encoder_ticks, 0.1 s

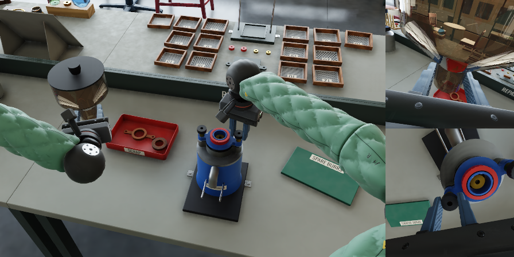R joints 121 39 -118 96 -67 81 60, 817 -200 244, 0 0 -100, 18 98 0, 26. L joints 133 36 -121 137 -137 109 -59, 669 180 371, 86 48 -16, 49 -87 0, 47. Torso joints 503. Base. Camera 103 -318 1016, 65 24 -72, 31 -95 -4
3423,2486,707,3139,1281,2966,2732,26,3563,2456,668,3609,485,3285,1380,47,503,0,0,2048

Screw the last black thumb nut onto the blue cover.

3449,2474,669,3138,1306,2944,3051,0,3564,2456,668,3609,485,3285,1379,37,502,0,0,2048
